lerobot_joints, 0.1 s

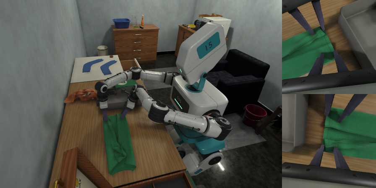R joints 95 26 -91 63 93 -93 -143, 588 -196 802, 0 0 -100, 0 100 0, 37. L joints 104 -17 -102 76 81 -72 79, 467 -195 801, 43 -13 -90, -30 -95 0, 38. Torso joints 196. Base. Camera 567 648 1592, -22 -78 -58, -97 25 2
{"right_j1.pos": 94.9, "right_j2.pos": 26.1, "right_j3.pos": -91.1, "right_j4.pos": 62.9, "right_j5.pos": 93.4, "right_j6.pos": -92.8, "right_j7.pos": -143.1, "right_grip.pos": 29, "left_j1.pos": 104.3, "left_j2.pos": -16.7, "left_j3.pos": -102.0, "left_j4.pos": 75.5, "left_j5.pos": 81.1, "left_j6.pos": -71.5, "left_j7.pos": 78.5, "left_grip.pos": 29, "t1.pos": 196.1, "forward.pos": 0.0, "left.pos": 0.0, "turn_left.pos": 0.0}

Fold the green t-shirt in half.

{"right_j1.pos": 94.1, "right_j2.pos": 26.1, "right_j3.pos": -91.2, "right_j4.pos": 62.9, "right_j5.pos": 93.0, "right_j6.pos": -92.1, "right_j7.pos": -143.1, "right_grip.pos": 29, "left_j1.pos": 103.4, "left_j2.pos": -17.0, "left_j3.pos": -102.7, "left_j4.pos": 75.2, "left_j5.pos": 80.5, "left_j6.pos": -71.0, "left_j7.pos": 78.7, "left_grip.pos": 29, "t1.pos": 196.1, "forward.pos": 0.0, "left.pos": 0.0, "turn_left.pos": 0.0}
